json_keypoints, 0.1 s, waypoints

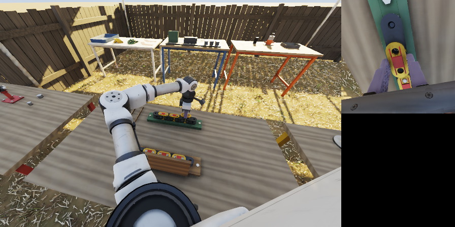R 711 -278 93, 0 -1 -100, -87 50 -1, 30. Base. Camera 247 -25 618, 67 -22 -71, -31 -95 0
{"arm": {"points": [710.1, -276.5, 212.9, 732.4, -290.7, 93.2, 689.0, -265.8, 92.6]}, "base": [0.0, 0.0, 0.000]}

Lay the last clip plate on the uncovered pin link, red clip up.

{"arm": {"points": [708.3, -276.1, 194.9, 726.0, -287.8, 75.1, 691.5, -267.5, 74.7]}, "base": [-0.1, -0.5, 0.000]}
